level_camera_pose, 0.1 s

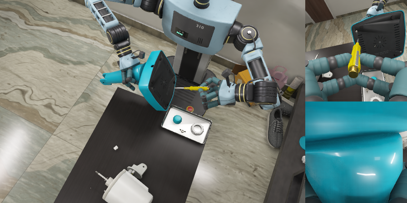R -7 1009 609, 40 59 -71, -57 -45 -69, 19, tips 19 -20 108, 19 16 110, -19 14 128, -19 -10 108. L 198 852 493, -85 46 25, 40 27 88, 6, tips 19 10 107, 19 -12 107, -19 -5 108, -19 5 108. Camera 1157, 4 88 47, 100 -5 0
R498752402540559429443455431019t500500500i500500500m500500500r500500500 L549713373415546525540527588006t500500500i500500500m500500500r500500500

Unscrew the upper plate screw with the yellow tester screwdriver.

R497752405545558432446457427005t500512490i500485489m500495499r500517477 L547714374415546525540527588000t500487490i500519482m500520480r500480480
